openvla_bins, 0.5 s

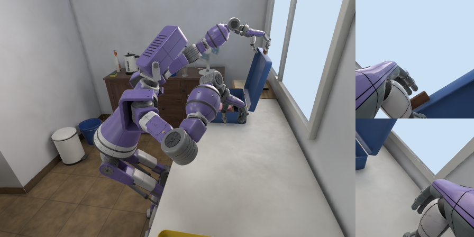R 242 4 908, 7 87 49, 97 -17 15, 47, tips 15 16 124, 21 78 125, 4 78 125, -12 77 122. L 496 -410 1210, 43 81 39, -89 30 34, 48, tips 15 -16 125, 21 -78 125, 4 -78 125, -13 -79 121. Base. Camera 690, -7 -87 -49

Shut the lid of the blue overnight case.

128 128 128 128 128 128 125 128 128 128 128 128 128 128 128 128 128 128 128 133 144 136 128 128 128 127 128 128 128 128 128 128 128 128 128 128 128 128 128 128 128
